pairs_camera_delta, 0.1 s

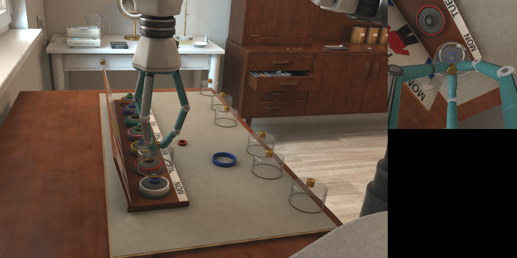R -73 27 708, -5 91 40, 70 32 -64, 10, tips 0 -12 199, 10 6 199, -10 5 199. Base. Camera 438, 6 -92 -40

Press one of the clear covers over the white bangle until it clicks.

position x=-1 y=+0 z=+0 rotation rx=-0.2 ry=-0.1 rz=+0.3 grip=-10 thumb thumb_x=+0 thumb_y=+12 thumb_z=-4 index index_x=-16 index_y=-9 index_z=-6 middle middle_x=+16 middle_y=-9 middle_z=-7 | base forward=+0 left=+0 turn_left=+0.0
